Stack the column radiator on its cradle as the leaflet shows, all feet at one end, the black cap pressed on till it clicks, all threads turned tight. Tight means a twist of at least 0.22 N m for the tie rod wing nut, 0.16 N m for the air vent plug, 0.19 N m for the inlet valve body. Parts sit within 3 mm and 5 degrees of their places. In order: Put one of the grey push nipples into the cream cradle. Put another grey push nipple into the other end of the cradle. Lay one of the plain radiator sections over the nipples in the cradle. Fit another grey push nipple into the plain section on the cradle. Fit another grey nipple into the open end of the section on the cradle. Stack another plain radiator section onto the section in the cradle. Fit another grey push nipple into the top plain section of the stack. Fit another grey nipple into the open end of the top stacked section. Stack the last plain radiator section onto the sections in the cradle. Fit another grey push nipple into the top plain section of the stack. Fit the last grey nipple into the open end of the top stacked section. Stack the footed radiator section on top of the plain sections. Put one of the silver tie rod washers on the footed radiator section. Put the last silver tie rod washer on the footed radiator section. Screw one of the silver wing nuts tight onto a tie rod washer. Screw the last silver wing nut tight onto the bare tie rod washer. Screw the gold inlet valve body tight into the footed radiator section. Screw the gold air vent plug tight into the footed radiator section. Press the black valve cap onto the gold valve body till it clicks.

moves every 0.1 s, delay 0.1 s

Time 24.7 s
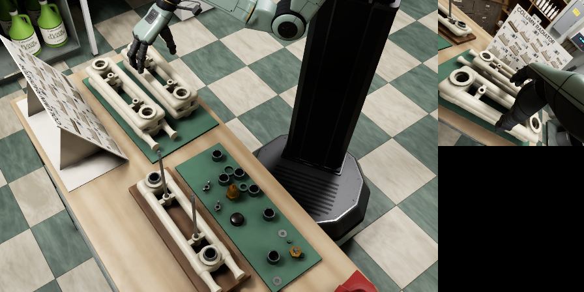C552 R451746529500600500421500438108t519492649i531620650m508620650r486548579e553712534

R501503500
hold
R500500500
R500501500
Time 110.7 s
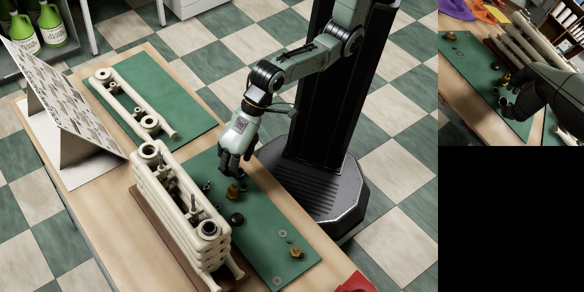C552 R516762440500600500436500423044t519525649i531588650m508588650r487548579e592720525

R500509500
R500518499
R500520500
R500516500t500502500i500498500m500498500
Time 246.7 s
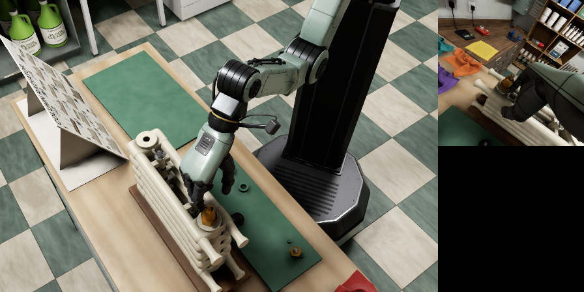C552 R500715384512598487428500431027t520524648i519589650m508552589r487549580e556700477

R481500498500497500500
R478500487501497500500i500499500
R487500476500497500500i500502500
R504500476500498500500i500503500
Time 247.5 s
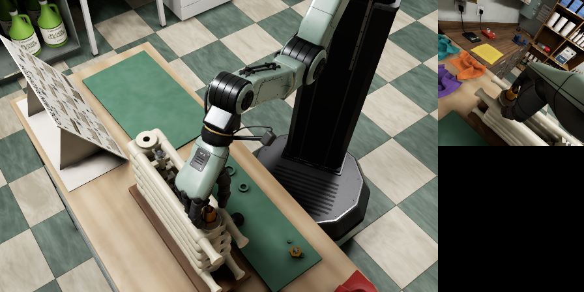C552 R497715375513599488434500425028t520524648i519591650m508552589r487549580e552695471

R494500517500497500500
R501500517500497500500i501495500
R507500515500498500500i501494500
R513500510500498499500i501494500
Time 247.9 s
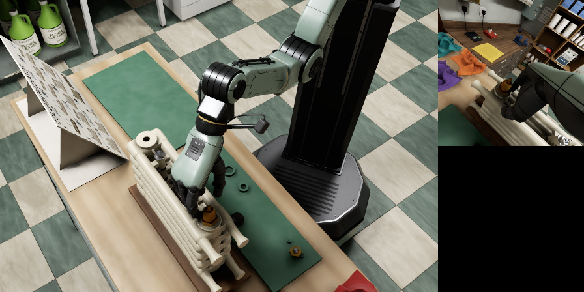C552 R496715382513599489437500423028t520524648i519590650m508552589r487549580e552697475

R511500506500497499500i500496500
R496501501501497500500
R481500495501497500500
R480500484500497500500i500500499
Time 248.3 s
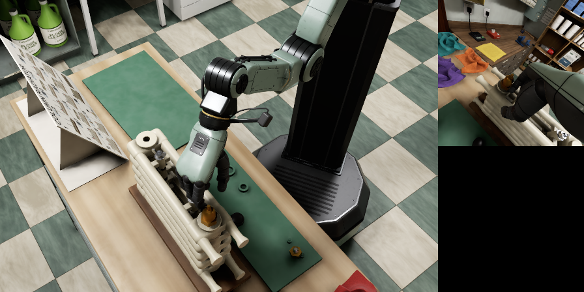C552 R495715384514599490440500420026t520524648i520585650m508552589r487549580e551698476

R490500475500497500500i500502500
R508500477500497500500
R520499486
R512499497499498501500
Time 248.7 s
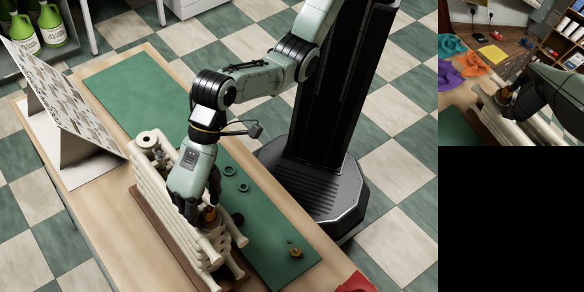C552 R495715376515598491443501418027t520524648i520588650m508552589r487549580e548693471

R497499507499497501500
R491500513500497500500
R492500516500498499500i500496499
R499500517500498499500i500495499
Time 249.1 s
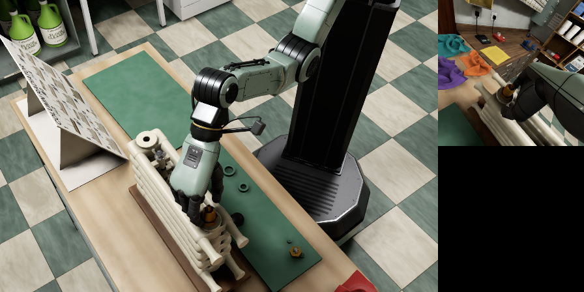C552 R495715378514599491446500416028t520524648i519591651m508552589r487549580e549694472

R505500516500498500500i500494499
R511500512500497500500
R511500508500497500500i501494499
R497500501500497500500
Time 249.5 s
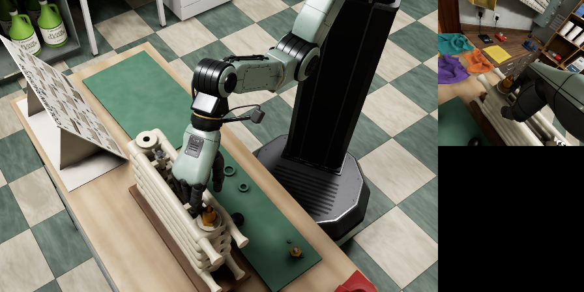C552 R497715385515598491449500414027t520524648i519588650m508552589r487549580e550697477

R482500493501497500500
R482500481501497500500i500500501
R491500474500498500500i500502501
R499499481i500502500
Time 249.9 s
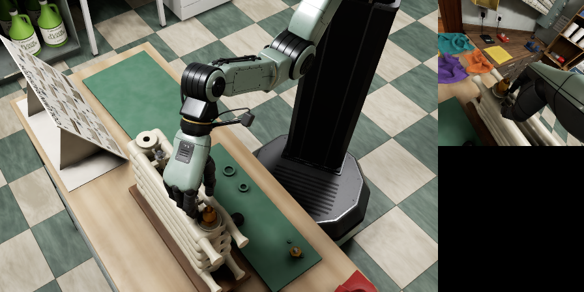C552 R492715380515599492453501412026t520524648i520586650m508552589r487549580e546693474

hold
R501499500499500500500i499501500
hold
hold
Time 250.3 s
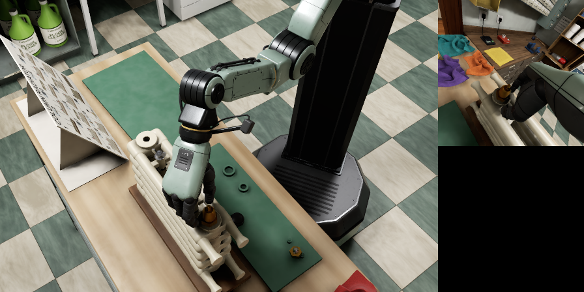C552 R492715377516598492453500412027t520524648i520587650m508552589r487549580e545691471

R503500494500484505500i500501500
R507499490500468510500
R509499490499463508500
R510499493499462502500
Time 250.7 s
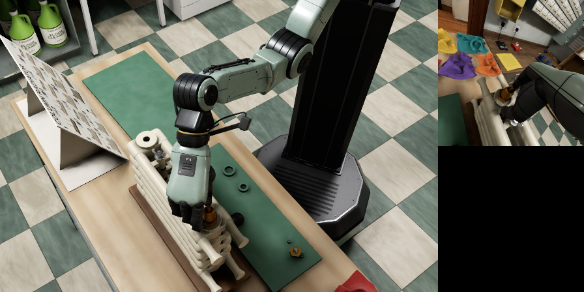C552 R494715374508600496489497401027t520524648i520589650m508552589r487549580e541686468

R506498497500466500500
R501498499500471500500
R501499499500474499500
R501499499499481499500
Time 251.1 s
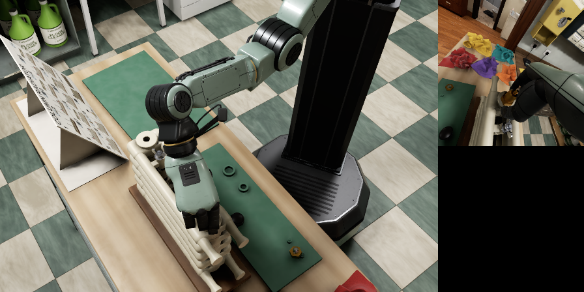C552 R496715373509600500535497406027t520524648i520589650m508552589r487549580e533672462

R500499500499488499500
R500500501500491500500
R499500500500492500500t499499500
R499500500500492500500
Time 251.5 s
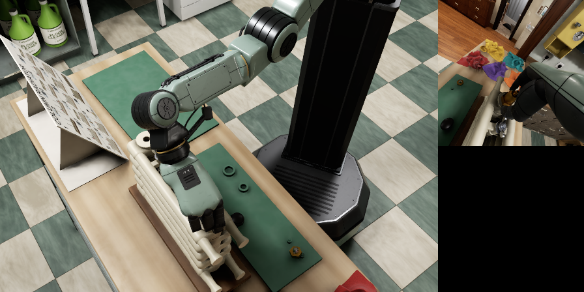C552 R496715373509600501549496413026t521525648i520589650m508552589r487549580e530666459

R499500500500492500500
R499500500500492500500t498498500
R499500500500491500500t498497501
R500500500500491500500t498499501i500499500
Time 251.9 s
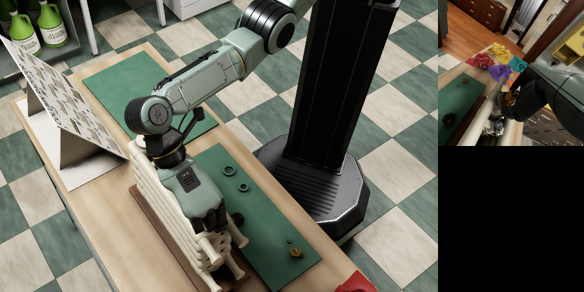C552 R496715373509600502559496419026t520526648i520589650m508552589r487549580e527657456

Rt499503500i500496500
R500499500500498500500t500506500i500495500
Rt501506500i500495500
Rt500505500i500495500
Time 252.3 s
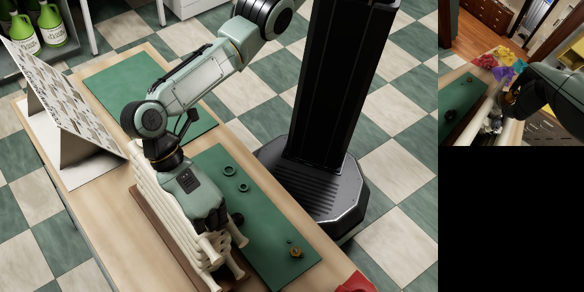C552 R496715373509600503565496424021t519529649i520585650m508552589r487549580e525646453

Rt500505500i500495500
R500500500t500501500i500495500
Rt500502499i500498499
Rt501510497i502491497m500500498r500500498
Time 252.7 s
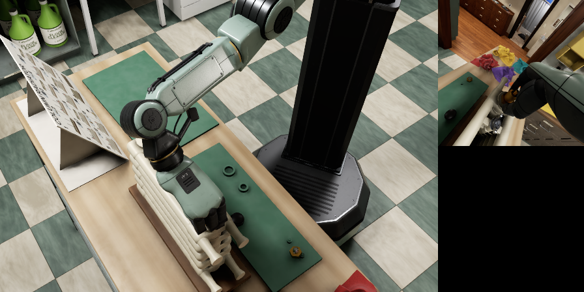C552 R496715373509600503565496424016t519531649i520581650m508552589r487549580e524645453

Rt502519495i503483495m500500496r500500496
Rt502522494i503479494
Rm500500496r500500496
Rm500500496r500500497
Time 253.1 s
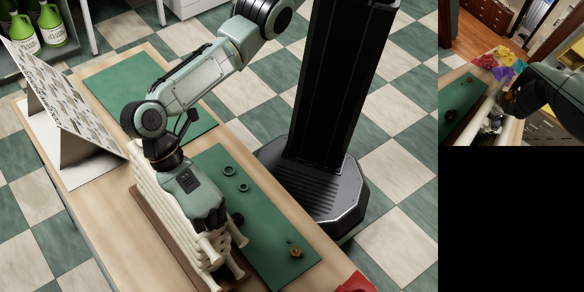C552 R496715373509600503565496424014t520533648i520580649m508552585r487549576e524645453

Rm500500496r500500497
Rm500500496r500501497
hold
Rm500500496r500501497
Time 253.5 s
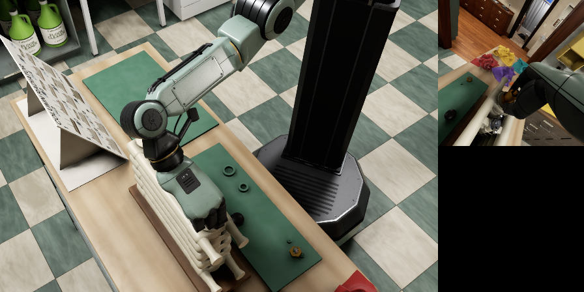C552 R496715373509600503565496424014t519533648i520579649m508553580r487550572e525645453

hold
R501498500m500501497r500501497
hold
hold
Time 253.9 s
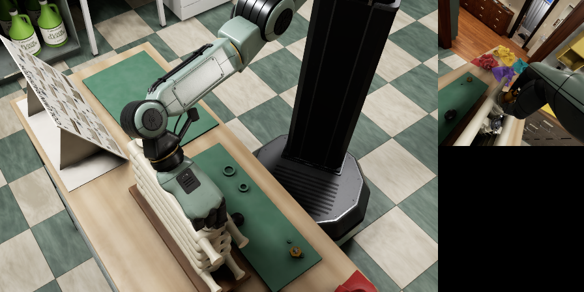C552 R496715373509600503565497424014t519533649i520579649m508553576r487550569e525646453

R500499500500504500500
R500499500500508500500
R501498501500509500500
R500499501500509500500
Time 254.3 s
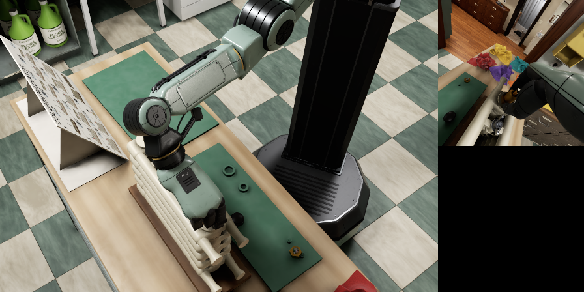C552 R496715373509600503559497419014t518533648i520579649m508554576r487551568e527654455

R500499500500509500500
R500499500500509500500
R501499500500511500500
R501499501500517500500
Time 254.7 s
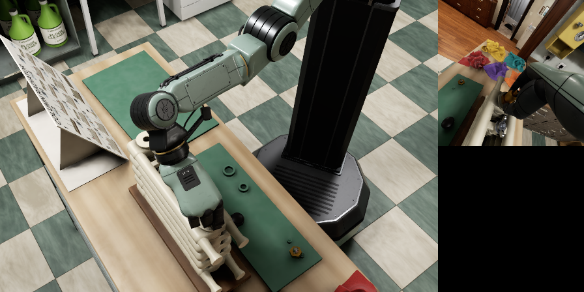C552 R496715373509600502547497412014t518533648i520579649m508554576r487551568e530665459

R501498501499522500500t504522494i503481495r500501499
R501499501499525500500
R501499500500528500500
R501499500500531500500
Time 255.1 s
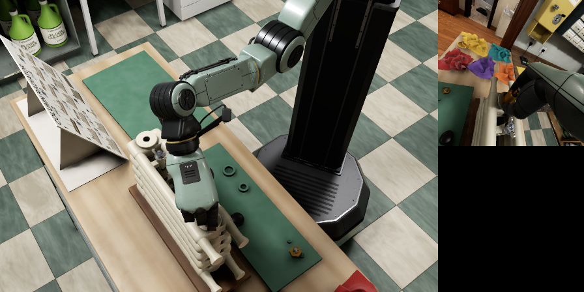C552 R496715373509600498514496401014t518533648i520579650m508554576r487552567e536679465

R501499500500532500500
R501499500500532501500
R501499500501531501500
R501499500501531500500t506522494
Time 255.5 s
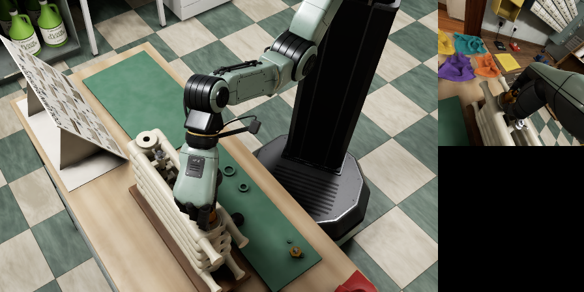C552 R496715373507600493466496406014t518533649i521579650m508554576r487552567e546690469

R501499499500532500500
R501499499500525501500
R501498499
R501498499501502501500
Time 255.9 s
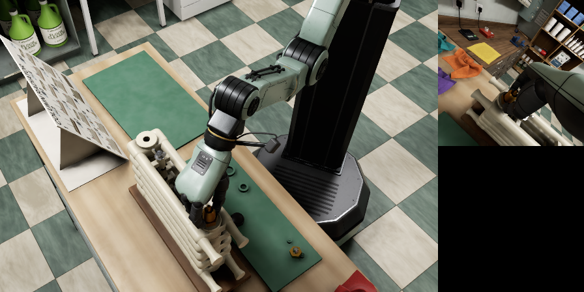C552 R496715373504599491432496427014t519533649i520579650m508554576r487552567e554695469

hold
hold
R500499499500514500500
R501499499500529500500
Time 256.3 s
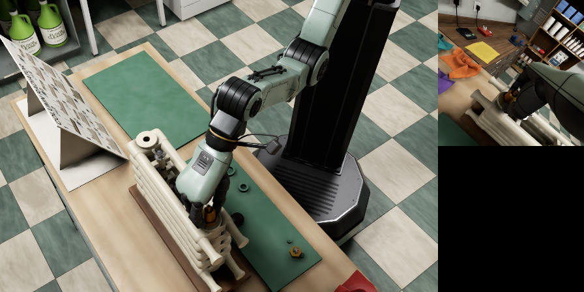C552 R496715373504600491430497429014t520533649i521579650m508554576r487552567e554695469

R501499498501534500500
R500499498501535501500
R500499499501535501500
R500499500501535500500t510522494i502482494
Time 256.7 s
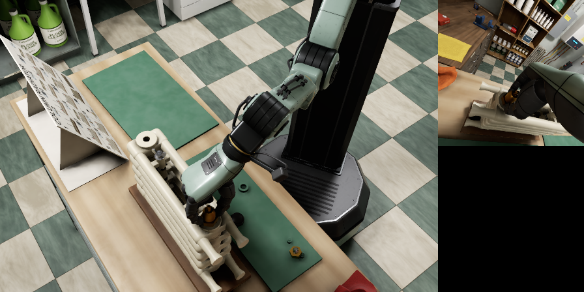C552 R496715373500599490404497472014t514533648i521578650m508554576r487552567e559693464

R500499500501535500500
R500499500501533501500t514522494
R500498501501521501500
Rt519522494i501483495
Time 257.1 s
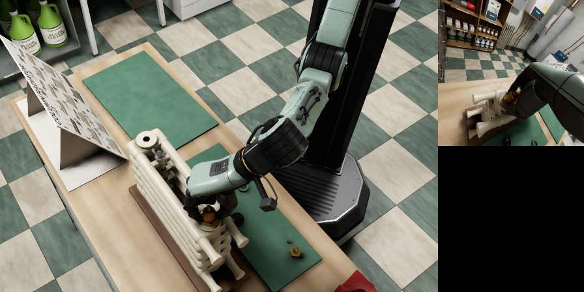C552 R496715373495599491402497518013t509534647i522578650m508554576r487552567e561684454

R500498502501503500500t521522494
hold
hold
R500499499500508500500
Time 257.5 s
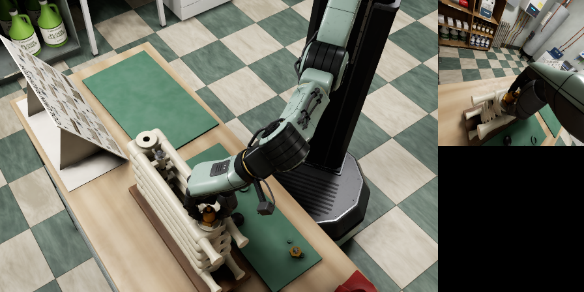C552 R496715373495600492402497521013t510533648i522577650m508554576r487552567e561683452

R499500497500514500500
hold
Rt515518496i500488496
R500500499500496500500t507506500i500496499
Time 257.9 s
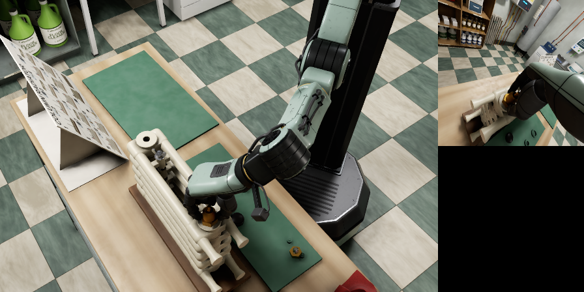C552 R496715372494600492405497531013t507533647i522577650m508554576r487552567e561679449

R500499500500489500500t502500500i500501500
R501499501500485500500t502499500
R501500502500485500500t501499500i500501500
R501500502500491500500i500501500
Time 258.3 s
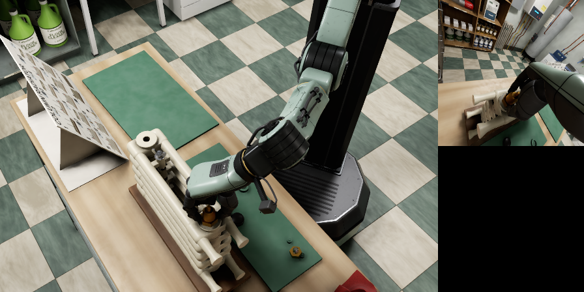C552 R496715373496600492401496511016t508531647i522579650m508554576r487552567e561685454

R501499501t501497500i500502500
R502492501t504494501i499507500m500499504r500499504
R505486503t506498501i499503500m500499506r500498506
R513486508501499500500t506497501i498504500m500500507r500499506
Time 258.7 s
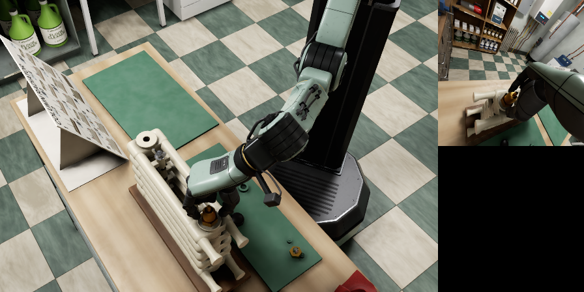C552 R497712373496600491400497508022t510527648i522584650m508553578r487551569e562685455

R520492513501498500500t506498500m500500507r500499506
R524497514501497500500t505498500m500500506r500499506
R527502512501497500500m500500505
R532507510501496500500i500496499r500499503
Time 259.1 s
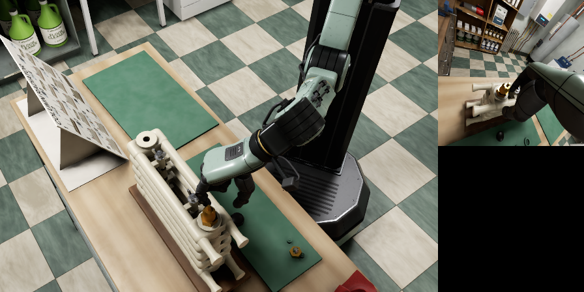C552 R505709379496600492400496505026t518525648i520588650m508552587r487549577e565690458

R536513508502495499500i500499500
R538523506503494499500t501500500m500500501
R538532503502492499500
R536539500502491499500
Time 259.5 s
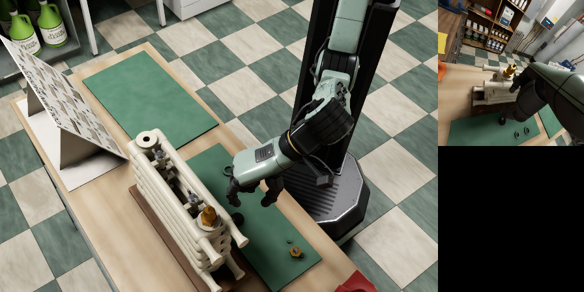C552 R523719382497600494400496495025t519525648i520587650m508552589r487548579e576700466

R533541498502491499500
R532543496502491498500
R532544495502491498500
R530544496502491499500
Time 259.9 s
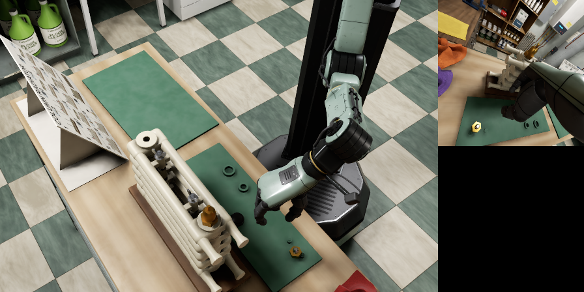C552 R536735381499600497402498483025t519525648i520587650m508552589r487548579e581704472

R529543496501491499500
R527542497501492499500
R522539497501494499500
R513532498
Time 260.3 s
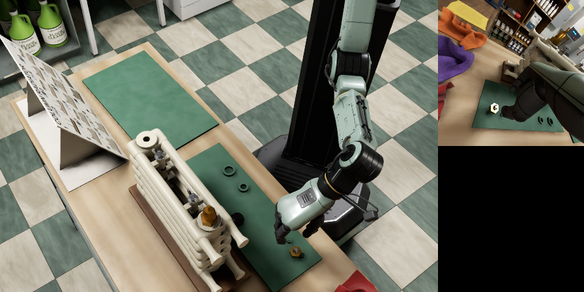C552 R548754380500600500404500470025t519525648i520587650m508552589r487548579e586708477

R504523499499499500500
R500512500
R500503501
hold
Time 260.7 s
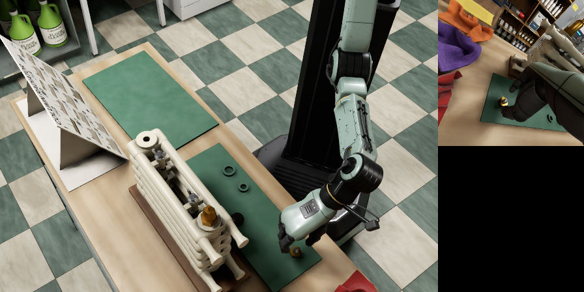C552 R550763379500600500405500469025t519525648i520587650m508552589r487548579e587709479

hold
R500510500501498500500
R500519500501497500500
R500520501500498500500
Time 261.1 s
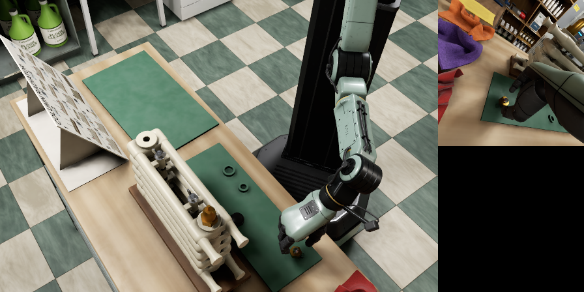C552 R550766379500600501406500467025t519525648i520587650m508552589r487548579e587709479

R500517501t500501500i500498500
R500511500499499500500t500504500i500495500
R500504500i500495500
R500501500500500500500t500504500i500494500
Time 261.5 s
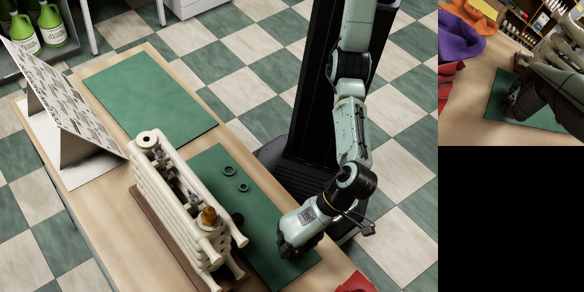C552 R550772379500600500406500465021t519528648i520584650m508552589r487548579e587709479

Rt500503500i501494500
R500500500t500503500i501494500
Rt500503500i501494500
Rt500503501i500500499
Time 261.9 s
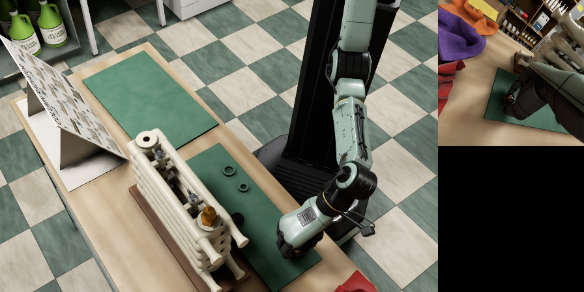C552 R550772379500600500406500466014t519531648i521577650m508552589r487548579e587709479

Rt500504500
Rt500502499i500495499
R500499500t501509498i502487498m500500498r500500498
R500496500t501515496i503481495m500499496r500500496
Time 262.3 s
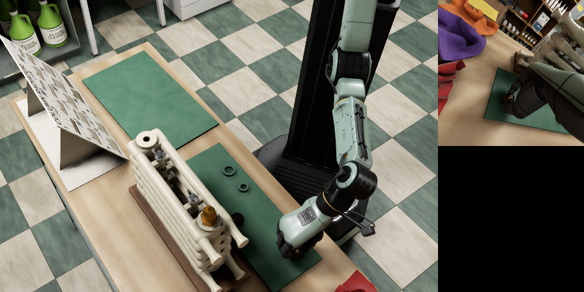C552 R550772379500600500406500466012t520533648i521576650m508553589r487548579e587709479

R500491500t502518495i503481494
R499484501500499500500t502520495i503481494m500500496r500500496
R495477503500497500500m500500496r500500497
R486471510500492500500m500500496r500500497
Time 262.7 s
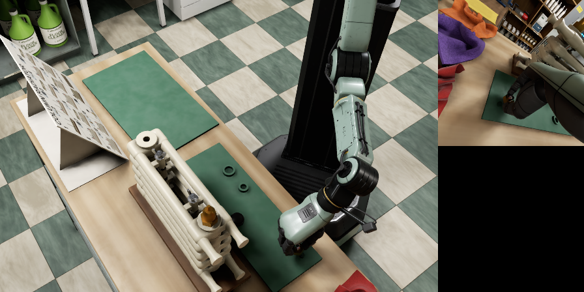C552 R550767380500600500407500464010t519534649i522574650m508552584r487548574e587709480

R477467516500487500500t502519494m500500496r500501497
R470468521500484500500
R467469522500482500500m500500496r500501497
R467470522500482501500
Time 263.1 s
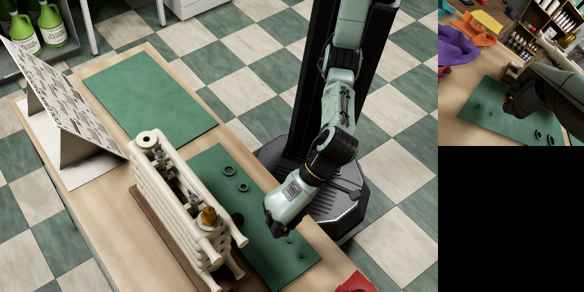C552 R539753387500600500416500446010t519534648i522574650m508552580r487549571e583713488

R468471522500482501500m500501497r500501498
R468472522500482501500
R467472523501482500500m500502499r500502499
R467471523501482500500
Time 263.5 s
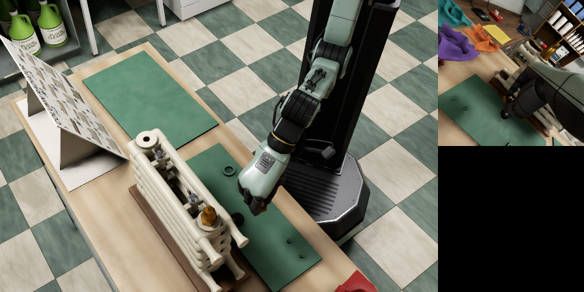C552 R525741397499600499434499425010t519534648i522574650m508553576r487550569e578715495

R467470522500482501500
R467471522500481501500
R466472522500481500500
R465472522500482500500
